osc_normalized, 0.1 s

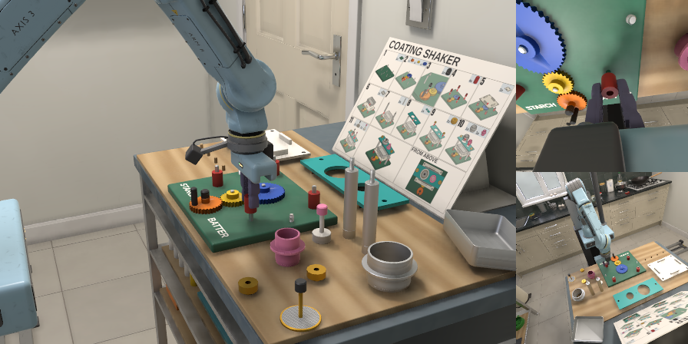R 557 -11 935, -1 0 -100, 0 -100 0, 20. Camera 201 -891 1367, 36 85 -38, 92 -40 -2

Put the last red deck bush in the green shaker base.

[0.000, -0.001, -0.031, 0.000, 0.000, 0.000, 1.00]
